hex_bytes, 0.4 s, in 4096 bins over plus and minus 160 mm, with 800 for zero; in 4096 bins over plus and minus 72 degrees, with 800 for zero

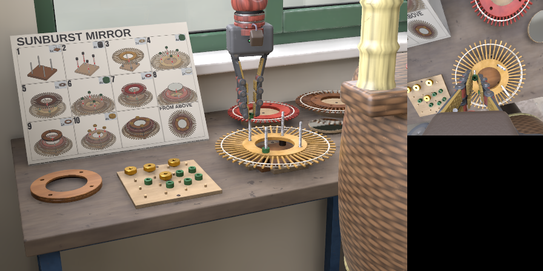R 90 361 1197, 1 100 0, 99 -1 14, 13. Camera 474, -1 33 94, 100 3 0

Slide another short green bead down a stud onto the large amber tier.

8087FE9BA800800800EF1
